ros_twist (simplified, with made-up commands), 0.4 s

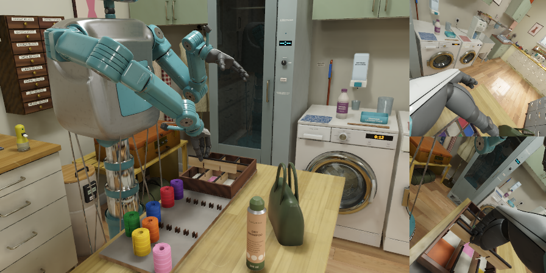R 419 -34 119, 2 7 -100, 2 100 8, 0, tips 15 40 124, 21 53 125, 5 54 125. L 464 165 394, 67 -59 -45, -48 -81 35, 96, tips 15 12 123, 21 -106 124, 4 -106 125. Base. Camera 922 -1004 551, -43 85 -31, 90 44 -2

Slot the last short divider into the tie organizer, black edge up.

right_twist: {linear: {x: -0.001, y: 0.005, z: -0.007}, angular: {x: 0.00, y: 0.00, z: 0.00}}
right_gripper: {position: 0.000}
right_thumb: {thumb_x: 0.000, thumb_y: 0.000, thumb_z: 0.000}
right_index: {index_x: 0.000, index_y: 0.000, index_z: 0.000}
right_middle: {middle_x: 0.000, middle_y: 0.000, middle_z: 0.000}
left_twist: {linear: {x: 0.000, y: 0.000, z: 0.000}, angular: {x: 0.00, y: 0.00, z: 0.00}}
left_gripper: {position: 0.096}
left_thumb: {thumb_x: 0.000, thumb_y: 0.000, thumb_z: 0.000}
left_index: {index_x: 0.000, index_y: 0.000, index_z: 0.000}
left_middle: {middle_x: 0.000, middle_y: 0.000, middle_z: 0.000}
cmd_vel: {linear: {x: 0.000, y: 0.000}, angular: {z: 0.000}}
